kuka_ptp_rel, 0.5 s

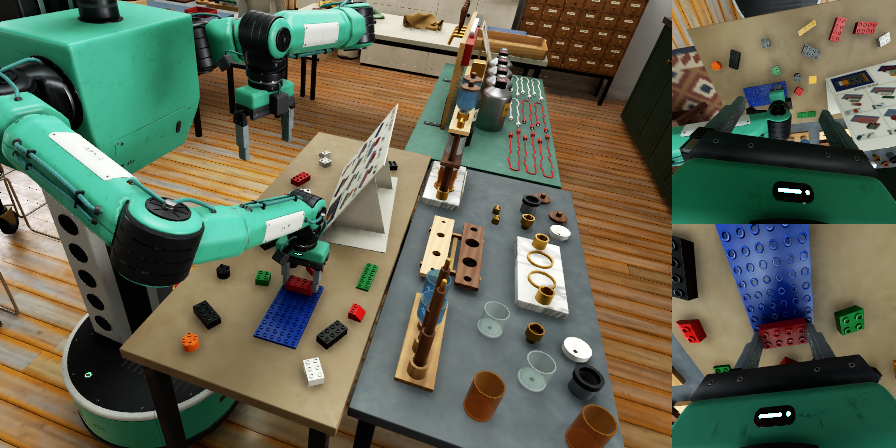R joints 82 17 -110 97 79 -69 -12, 513 -8 752, 0 -1 -100, -99 -10 0, 62. L joints 102 22 -82 119 -74 96 -97, 412 17 1073, 0 0 -100, 25 97 0, 110. Torso joints 597. Base. Camera 824 -685 1475, -27 76 -59, 92 38 8

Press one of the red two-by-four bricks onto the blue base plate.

R: PTP_REL {A1 -0.33, A2 -0.17, A3 -0.11, A4 -0.34, A5 -0.24, A6 0.18, A7 -0.04}
R: GRIP(52.7)
